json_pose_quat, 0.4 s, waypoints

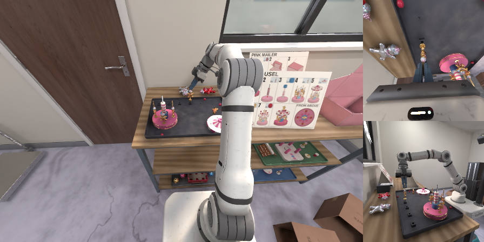R 682 62 134, 0 47 -88, -100 1 0, 4. Base. Camera 5 147 518, 71 -3 -71, -4 -100 0
{"arm": {"position": [0.682, 0.062, 0.134], "rotation": [0.170, -0.683, 0.690, 0.170], "gripper": 0.004}, "base": [0.000, 0.000, 0.000]}

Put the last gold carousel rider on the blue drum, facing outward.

{"arm": {"position": [0.670, 0.089, 0.158], "rotation": [0.205, -0.500, 0.832, 0.125], "gripper": 0.000}}
